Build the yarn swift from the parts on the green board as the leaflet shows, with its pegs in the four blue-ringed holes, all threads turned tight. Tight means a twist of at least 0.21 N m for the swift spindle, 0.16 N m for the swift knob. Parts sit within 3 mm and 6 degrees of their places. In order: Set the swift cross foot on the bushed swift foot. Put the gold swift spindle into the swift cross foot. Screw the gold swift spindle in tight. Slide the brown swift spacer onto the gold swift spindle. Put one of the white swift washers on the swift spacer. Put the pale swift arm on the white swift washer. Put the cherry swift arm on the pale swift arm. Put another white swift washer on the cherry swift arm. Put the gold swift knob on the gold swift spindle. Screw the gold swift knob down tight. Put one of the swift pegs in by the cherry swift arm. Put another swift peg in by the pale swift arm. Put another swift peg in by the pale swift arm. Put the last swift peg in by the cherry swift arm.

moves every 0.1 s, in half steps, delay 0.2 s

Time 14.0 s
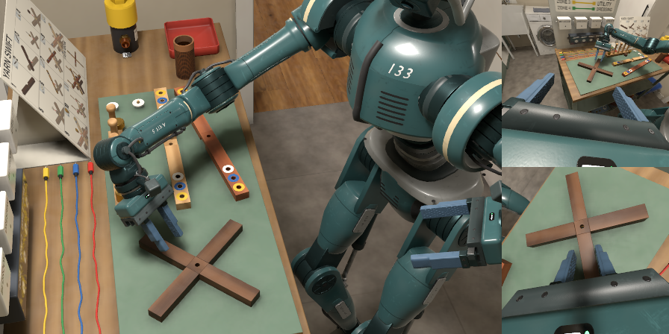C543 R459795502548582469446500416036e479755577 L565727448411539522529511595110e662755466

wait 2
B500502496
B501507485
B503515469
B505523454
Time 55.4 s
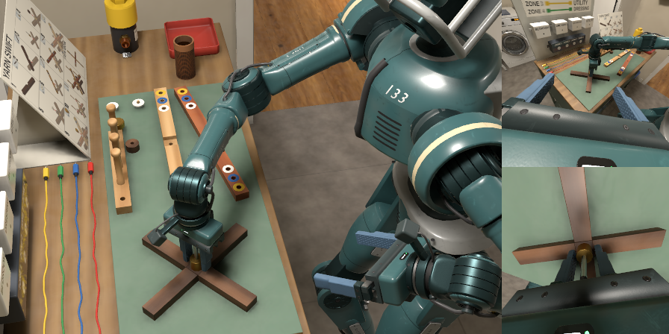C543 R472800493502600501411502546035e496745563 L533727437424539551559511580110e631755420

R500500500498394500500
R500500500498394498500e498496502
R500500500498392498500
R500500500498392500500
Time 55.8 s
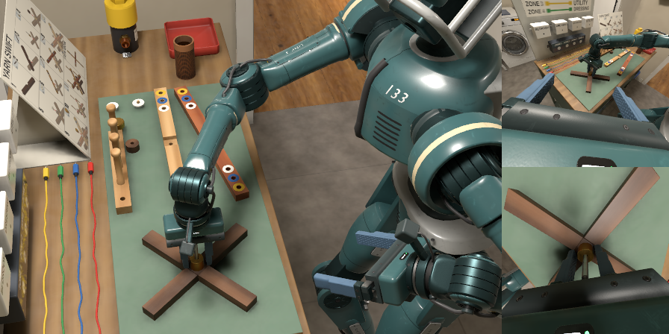C543 R472800493502600501404502471035e495742563 L533727437424539551559511580110e631755420

R500500500498394500500
R500500500500394498500
R500500500500394498500
R500500500498394500500
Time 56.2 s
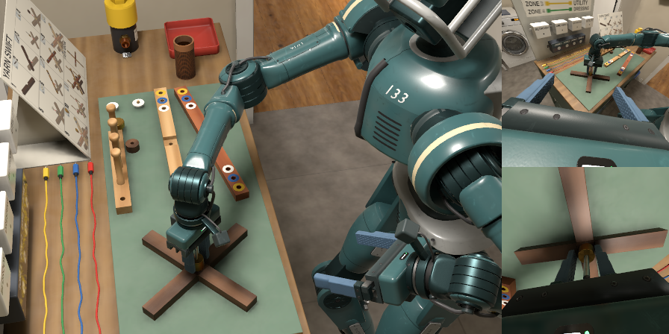C543 R472800493502600501453502412035e495740564 L533727437424539551559511580110e631755420

R500500502498394500500
R500500502500394500500
R500500500500394500500
R500500498498400498500
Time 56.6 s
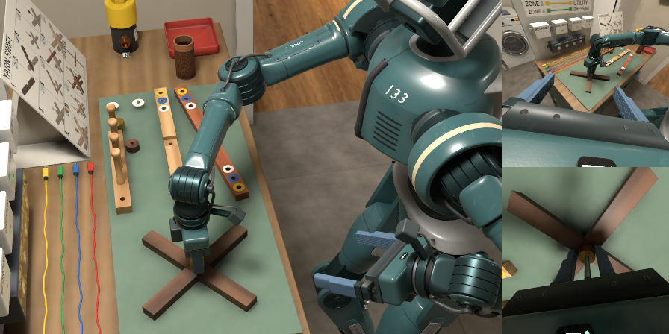C543 R473800493502600501528500404035e494738564 L533727437424539551559511580110e631755420

R500500500500438498500
R500500500500476500500
R500500500500496500500
R500500500
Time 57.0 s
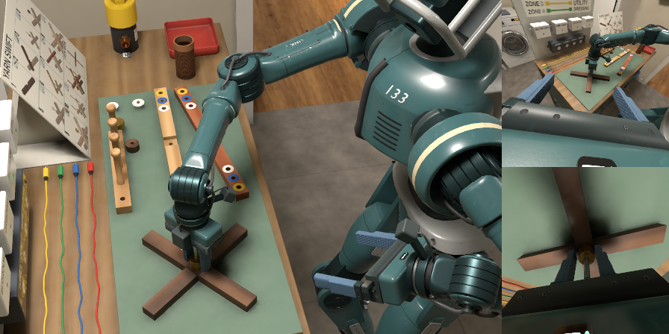C543 R472800493503600501580499440035e494737563 L533727437424539551559511580110e631755420

hold
R500500500500500500465
hold
hold
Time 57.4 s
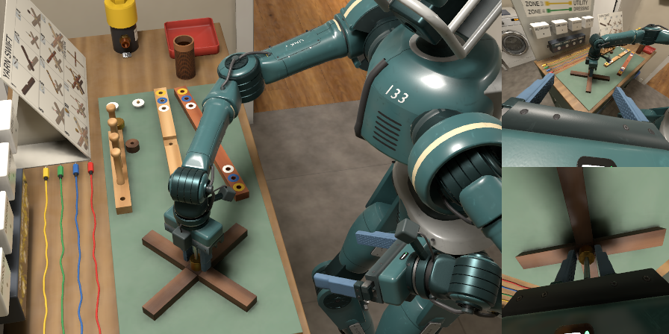C543 R472800493502600501581499442034e494737563 L533727437424539551559511580110e631755420

hold
R498500502500508500500e502510502
R498502502500544500500
R500504500502584502500
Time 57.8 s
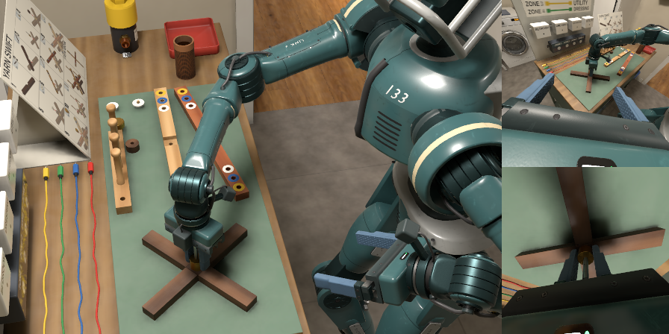C543 R473800493503600501581499442027e494737563 L533727437424539551559511580110e631755420

R500506500502604502500
R498506502502608500500
R498506502502608500500
R498506504502610502500
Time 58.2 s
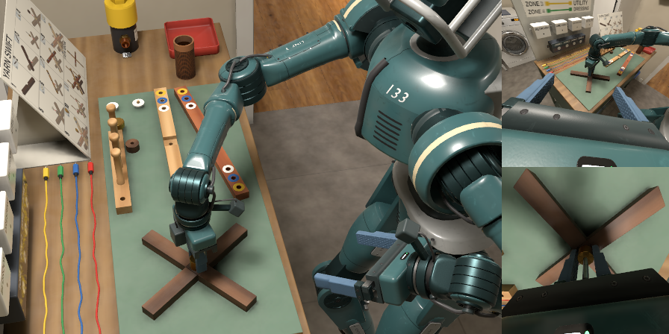C543 R473800493502600501535500407027e494739563 L533727437424539551559511580110e631755420

R496506504502610502500
R496506504502610500500
R497506506504610500500
R499506506504610500500e504514498
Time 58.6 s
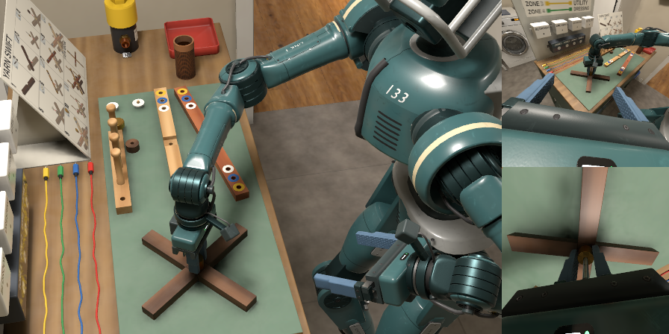C543 R473800492502600500459501409027e495740563 L533727437424539551559511580110e631755420

R501506506504610500500
R501506506504608500500
R501506506506610497500
R503506506506610497500
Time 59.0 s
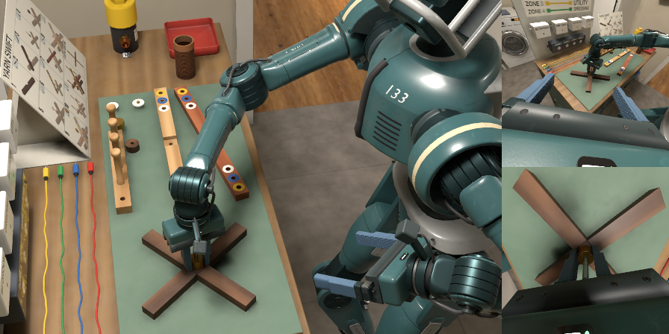C543 R472800492502600499407501465027e495742563 L533727437424539551559511580110e631755420

R503506506504610498500e508518495
R505506506504608498500
R505506506504608498500
R504506504504610498500
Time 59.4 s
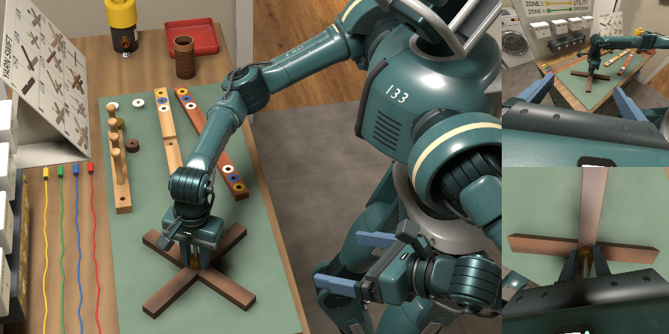C543 R472800493501600500409501541027e496745563 L533727437424539551559511580110e631755420

R504506502502608498500
R506506501502608498500
R506506501502608498500e511522493
R506506499502608498500
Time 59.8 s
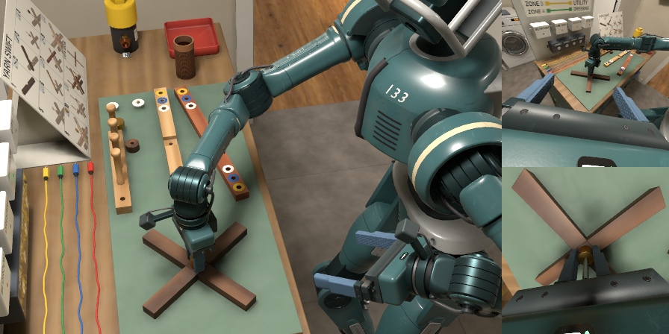C543 R472801493501600500465500594027e497747563 L533727437424539551559511580110e631755420

R506506499502608498500
R506506497502608498500
R506506497502608498500
R506506497502606498500
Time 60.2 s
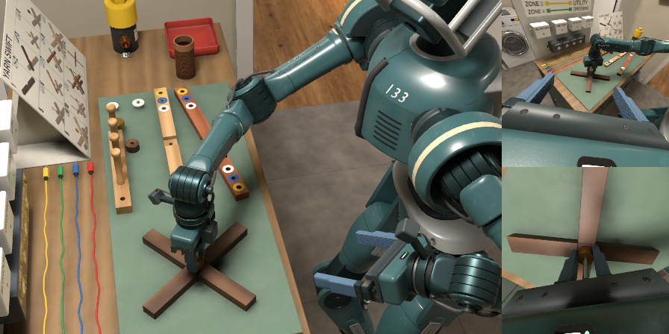C543 R472801493501600501541499591027e499751562 L533727437424539551559511580110e631754421

R504506496502590498500
R504506496502574498500
R504506496500564498500
R502506496500560498500
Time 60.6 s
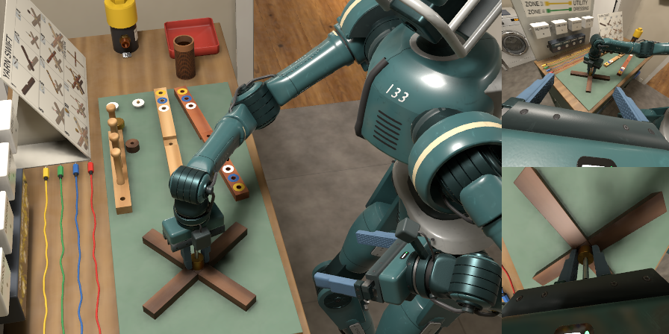C543 R472801494501600501590498544027e501753561 L533727437424539551559511580110e631754421

R502506496500538498500
R502506496500516498500
hold
hold
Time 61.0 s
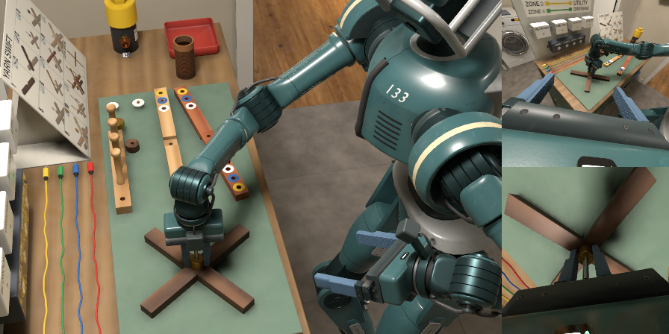C543 R472801493501600501599498512027e502755560 L533727437424539551559511580110e631755420

R502506498500502498512
hold
hold
hold
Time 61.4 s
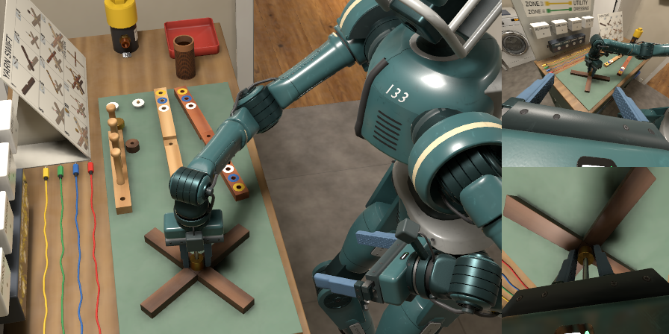C543 R472801493502600501599498511037e502755560 L533727437424539551559511580110e631755420

hold
hold
R500486500
R500474500
R500472500
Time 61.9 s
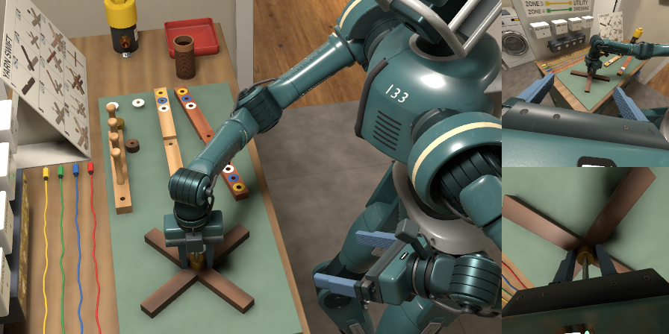C543 R473801493502600501599498510039e502755560 L533727437424539551559511580110e631754420

R500480500
R500486500
R500490500500492500500e502500496
R500494500500460500500
